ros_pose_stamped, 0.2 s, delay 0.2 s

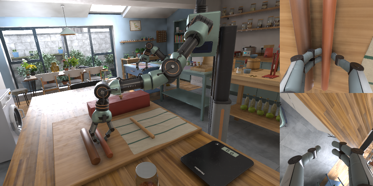R 542 -251 208, 43 0 -90, 90 0 43, 28, tips 0 -23 145, 12 22 146, -12 22 146. L 524 627 41, 12 11 -99, -72 -68 -16, 21, tips 0 19 144, 12 -18 146, -12 -18 146. Base. Camera 170 1186 463, 25 -92 -31, -97 -24 -6
right_pose: {position: {x: 0.5422, y: -0.2510, z: 0.2082}, orientation: {x: 0.691, y: 0.689, z: 0.154, w: 0.155}}
right_gripper: {position: 0.0276}
right_thumb: {thumb_x: 0.0000, thumb_y: -0.0228, thumb_z: 0.1455}
right_index: {index_x: 0.0115, index_y: 0.0220, index_z: 0.1464}
right_middle: {middle_x: -0.0115, middle_y: 0.0220, middle_z: 0.1464}
left_pose: {position: {x: 0.5237, y: 0.6269, z: 0.0414}, orientation: {x: -0.915, y: 0.395, z: -0.033, w: 0.074}}
left_gripper: {position: 0.0207}
left_thumb: {thumb_x: 0.0000, thumb_y: 0.0194, thumb_z: 0.1445}
left_index: {index_x: 0.0115, index_y: -0.0184, index_z: 0.1462}
left_middle: {middle_x: -0.0115, middle_y: -0.0184, middle_z: 0.1460}
base: {forward: 0.0000, left: 0.0000, turn_left: 0.000}

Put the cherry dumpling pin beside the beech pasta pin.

right_pose: {position: {x: 0.5420, y: -0.2512, z: 0.2082}, orientation: {x: 0.691, y: 0.689, z: 0.154, w: 0.155}}
right_gripper: {position: 0.0277}
right_thumb: {thumb_x: 0.0000, thumb_y: -0.0230, thumb_z: 0.1455}
right_index: {index_x: 0.0115, index_y: 0.0216, index_z: 0.1465}
right_middle: {middle_x: -0.0115, middle_y: 0.0216, middle_z: 0.1465}
left_pose: {position: {x: 0.4827, y: 0.5924, z: 0.0654}, orientation: {x: -0.916, y: 0.393, z: -0.031, w: 0.074}}
left_gripper: {position: 0.0060}
left_thumb: {thumb_x: 0.0000, thumb_y: 0.0078, thumb_z: 0.1400}
left_index: {index_x: 0.0115, index_y: -0.0088, index_z: 0.1432}
left_middle: {middle_x: -0.0115, middle_y: -0.0103, middle_z: 0.1436}
